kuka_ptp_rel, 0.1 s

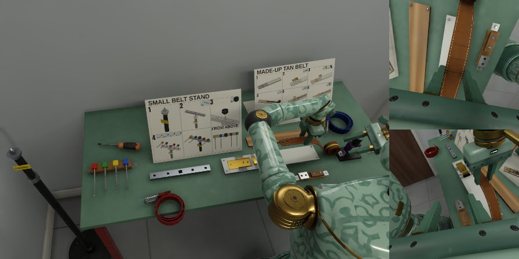R joints 55 56 -50 122 -90 67 -59, 387 -91 241, -2 85 -53, 100 2 0, 52. L joints 94 15 -95 86 -122 102 -40, 485 36 150, -1 0 -100, -98 -20 1, 35. Torso joints 376. Base. Camera -306 518 1188, 62 0 -79, 3 -100 3

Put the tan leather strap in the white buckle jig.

L: PTP_REL {A1 -2.07, A2 1.20, A3 -0.80, A4 0.59, A5 -1.08, A6 -2.08, A7 0.64}
L: GRIP(25.1)
